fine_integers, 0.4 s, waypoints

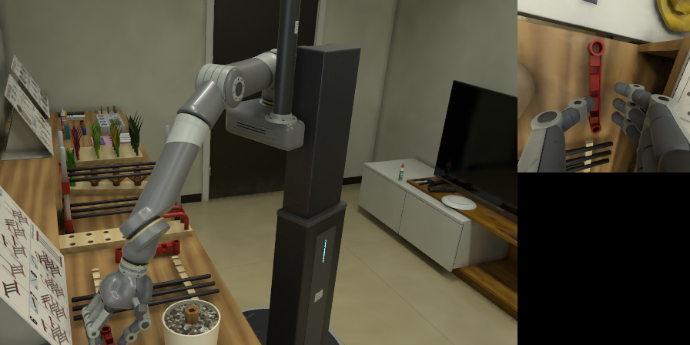R -83 744 81, 11 27 -96, 35 89 29, 32, tips 0 -29 176, 30 26 178, 0 26 178, -30 26 178. Base. Camera -872 1225 846, 59 -72 -36, -75 -65 6
-8320,74392,8130,5728,29963,4462,3165,0,-2876,17579,3034,2617,17793,0,2619,17820,-3034,2622,17791,0,0,0

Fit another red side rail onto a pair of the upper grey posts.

-8579,73828,3995,5590,29998,4465,3114,0,-2852,17578,3034,2646,17789,0,2648,17816,-3034,2648,17786,1,1,1
